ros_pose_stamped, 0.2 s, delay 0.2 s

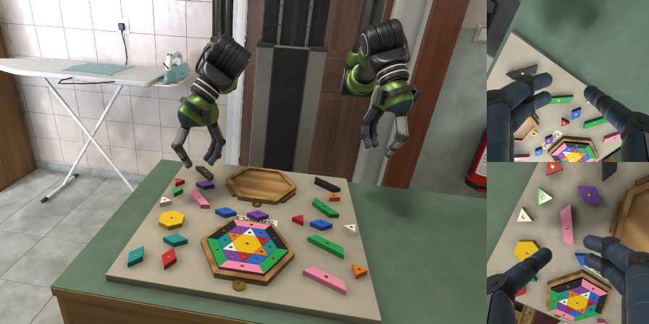R 503 -179 964, 0 0 -100, -66 75 0, 34, tips 0 -26 145, 12 25 146, -12 25 146. L 424 231 1013, 0 0 -100, 85 52 0, 35, tips 0 27 146, 12 -25 146, -12 -25 146. Base. Camera 1164 6 1307, -89 -11 -45, -15 99 5
right_pose: {position: {x: 0.5035, y: -0.1789, z: 0.9642}, orientation: {x: -0.350, y: 0.937, z: 0.001, w: 0.001}}
right_gripper: {position: 0.0344}
right_thumb: {thumb_x: 0.0000, thumb_y: -0.0264, thumb_z: 0.1455}
right_index: {index_x: 0.0115, index_y: 0.0251, index_z: 0.1463}
right_middle: {middle_x: -0.0115, middle_y: 0.0251, middle_z: 0.1463}
left_pose: {position: {x: 0.4241, y: 0.2314, z: 1.0134}, orientation: {x: -0.488, y: -0.873, z: -0.001, w: 0.001}}
left_gripper: {position: 0.0351}
left_thumb: {thumb_x: 0.0000, thumb_y: 0.0267, thumb_z: 0.1457}
left_index: {index_x: 0.0115, index_y: -0.0255, index_z: 0.1465}
left_middle: {middle_x: -0.0115, middle_y: -0.0255, middle_z: 0.1465}
base: {forward: 0.0000, left: 0.0000, turn_left: 0.000}

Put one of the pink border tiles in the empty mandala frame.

right_pose: {position: {x: 0.5036, y: -0.1796, z: 0.9390}, orientation: {x: -0.350, y: 0.937, z: 0.000, w: 0.001}}
right_thumb: {thumb_x: 0.0000, thumb_y: -0.0261, thumb_z: 0.1451}
right_index: {index_x: 0.0115, index_y: 0.0260, index_z: 0.1461}
right_middle: {middle_x: -0.0115, middle_y: 0.0250, middle_z: 0.1461}
left_pose: {position: {x: 0.4242, y: 0.2317, z: 0.9887}, orientation: {x: -0.488, y: -0.873, z: -0.001, w: 0.000}}
left_thumb: {thumb_x: 0.0000, thumb_y: 0.0270, thumb_z: 0.1458}
left_index: {index_x: 0.0115, index_y: -0.0254, index_z: 0.1470}
left_middle: {middle_x: -0.0115, middle_y: -0.0254, middle_z: 0.1470}
base: {forward: 0.0001, left: 0.0001, turn_left: 0.000}
